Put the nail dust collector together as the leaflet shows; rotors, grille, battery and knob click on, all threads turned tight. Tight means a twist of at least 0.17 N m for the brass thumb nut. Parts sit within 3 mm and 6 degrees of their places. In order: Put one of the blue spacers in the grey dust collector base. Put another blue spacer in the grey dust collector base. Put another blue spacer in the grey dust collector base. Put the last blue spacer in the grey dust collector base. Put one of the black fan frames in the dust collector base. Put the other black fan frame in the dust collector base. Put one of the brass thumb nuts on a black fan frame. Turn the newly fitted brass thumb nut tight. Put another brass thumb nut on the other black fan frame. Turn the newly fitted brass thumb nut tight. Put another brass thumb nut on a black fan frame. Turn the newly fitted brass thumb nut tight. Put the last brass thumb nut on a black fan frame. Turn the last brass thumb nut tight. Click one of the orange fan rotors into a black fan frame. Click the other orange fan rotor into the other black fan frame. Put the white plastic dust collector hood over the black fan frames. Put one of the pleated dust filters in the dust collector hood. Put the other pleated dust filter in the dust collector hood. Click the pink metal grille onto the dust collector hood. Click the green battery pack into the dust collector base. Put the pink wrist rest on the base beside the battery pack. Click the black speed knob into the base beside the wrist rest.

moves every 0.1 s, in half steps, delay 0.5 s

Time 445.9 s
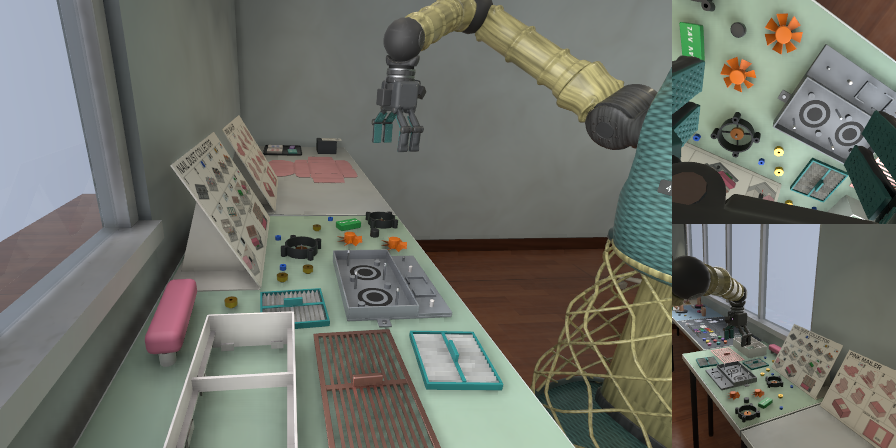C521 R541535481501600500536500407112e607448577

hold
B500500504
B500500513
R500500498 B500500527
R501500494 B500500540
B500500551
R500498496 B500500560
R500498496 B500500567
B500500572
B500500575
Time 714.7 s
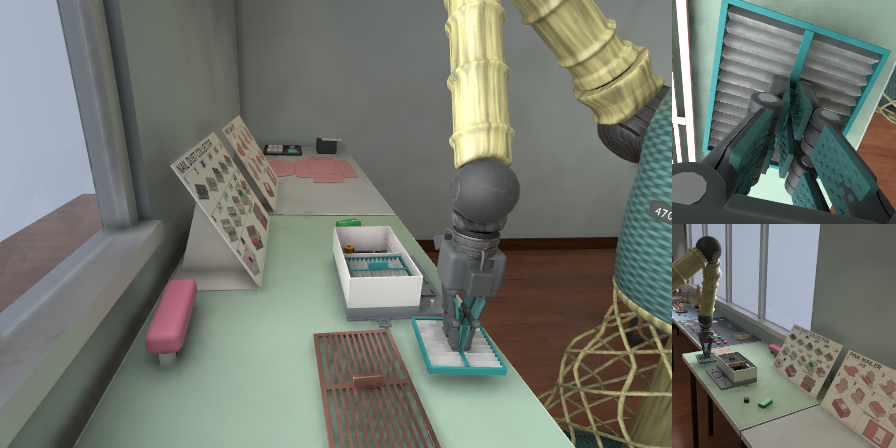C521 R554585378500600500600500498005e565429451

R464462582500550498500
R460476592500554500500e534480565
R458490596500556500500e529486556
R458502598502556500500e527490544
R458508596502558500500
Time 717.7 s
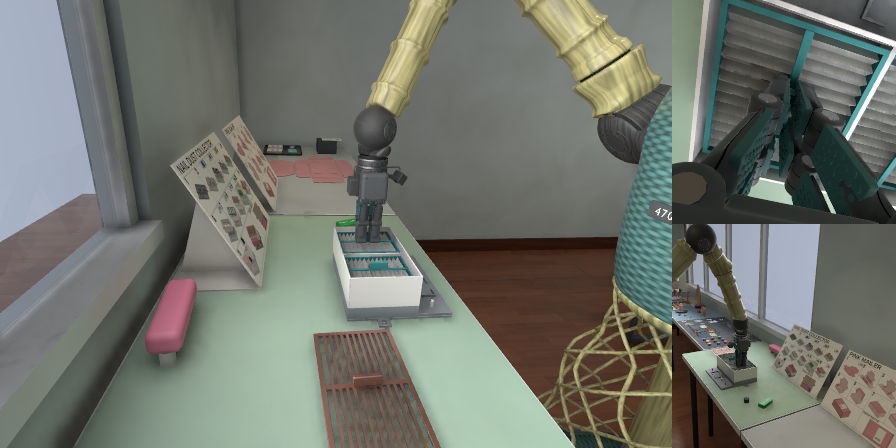C521 R525579448501600499510499401005e579422490

hold
hold
hold
hold
R502480500
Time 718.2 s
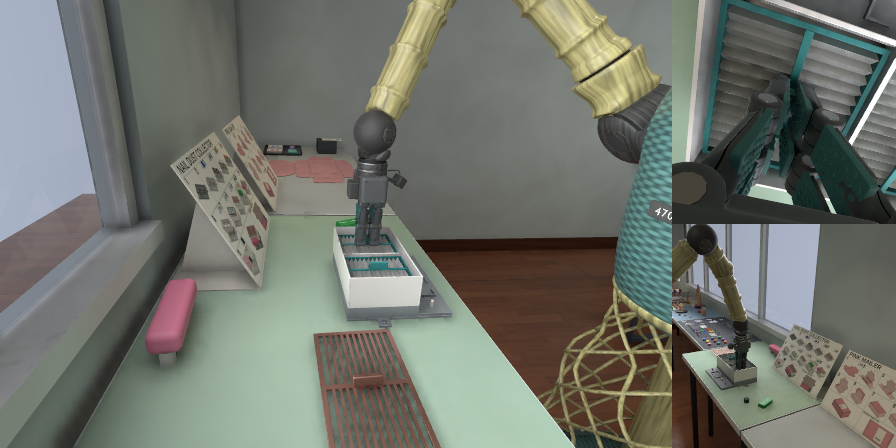C521 R525580449501600500510499401019e578422489

R500458496
R499450474
R497456445
R494478419e492492453
R494494403e478500437
R494504399e473504426
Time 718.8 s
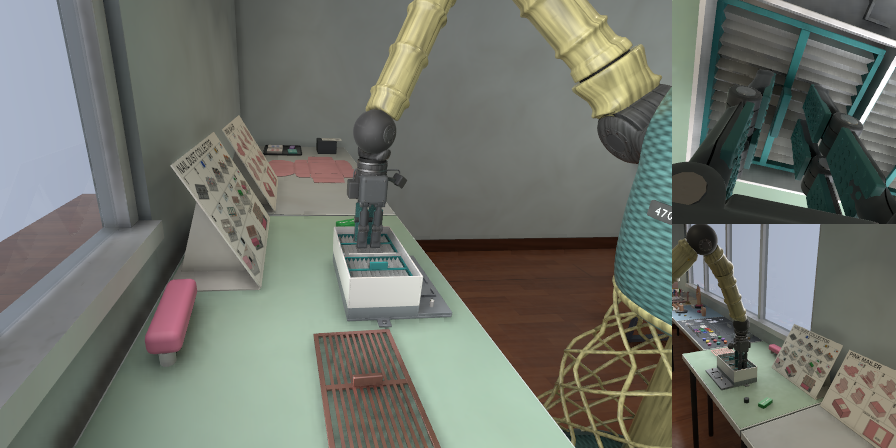C521 R525578449501600500510499401026e581420490

R495504397e473506424
R495504395e477508425
R495504395e479510427
R493504394500498500500e481514425
R495502395e483514427
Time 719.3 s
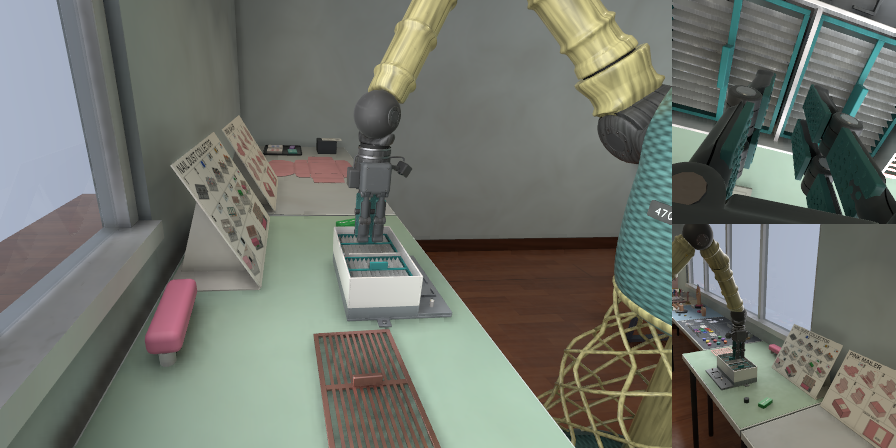C521 R523571430501600500510500401026e579418476

R495502395498498502500e485516428
R493502396e487516430
R495504397e487522430
R495506397500500500500e487524428
R496518405e485530430
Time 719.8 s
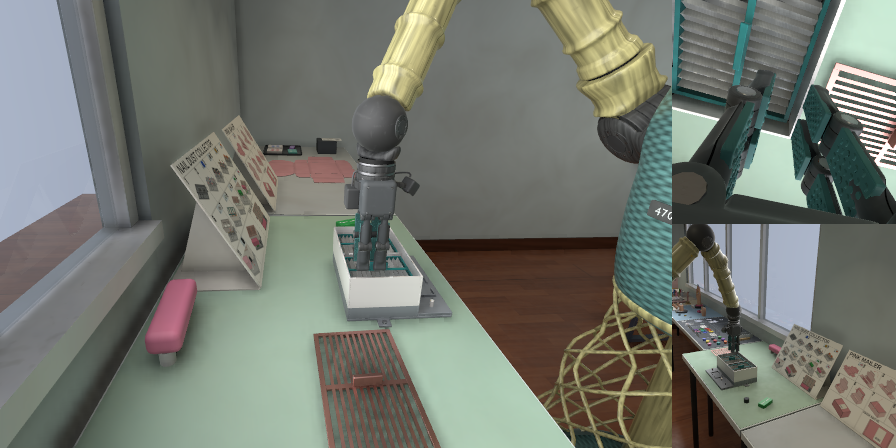C521 R521572401501600501511501401026e572421455

R496532415
R495548439
R496556463
R498554484
R501542494
